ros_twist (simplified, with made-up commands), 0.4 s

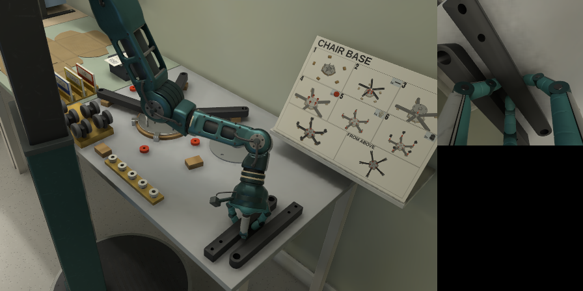R 281 -355 801, 0 0 -100, 68 73 0, 37, tips 0 -23 151, 29 17 153, -20 11 151. Base. Camera -169 -935 1640, 41 67 -61, 87 -50 4

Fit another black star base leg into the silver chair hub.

twist: {linear: {x: 0.000, y: 0.000, z: 0.030}, angular: {x: 0.00, y: 0.00, z: 0.00}}
gripper: {position: 0.019}
thumb: {thumb_x: 0.000, thumb_y: 0.000, thumb_z: 0.000}
index: {index_x: 0.000, index_y: 0.000, index_z: 0.000}
middle: {middle_x: 0.000, middle_y: 0.000, middle_z: 0.000}
cmd_vel: {linear: {x: 0.000, y: 0.000}, angular: {z: 0.000}}
